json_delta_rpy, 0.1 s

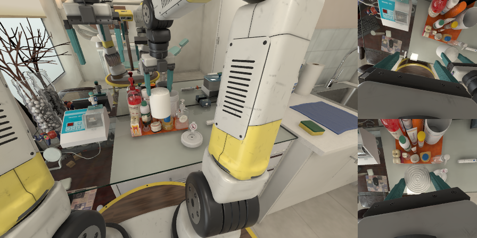R 519 -109 273, 17 3 -99, 17 -99 0, 78. L 508 70 410, 0 0 -100, 0 -100 0, 110. Camera -52 -25 520, 79 -23 -57, -28 -96 0

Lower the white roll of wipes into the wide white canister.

{"right": {"position": {"x": 20.8, "y": -9.6, "z": 1.2}, "grip": 0.68}}
